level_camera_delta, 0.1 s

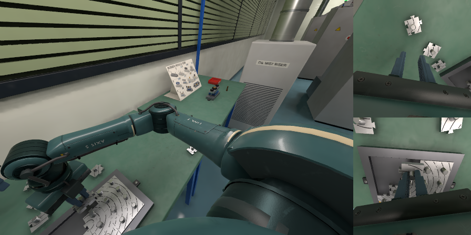R -296 418 145, 0 100 1, 30 -1 95, 13. L -555 385 166, 0 100 0, 100 0 1, 28. Base. Camera 495, 0 59 81, 100 0 0

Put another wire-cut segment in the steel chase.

R500511496499499500487 L500500500 B500500500
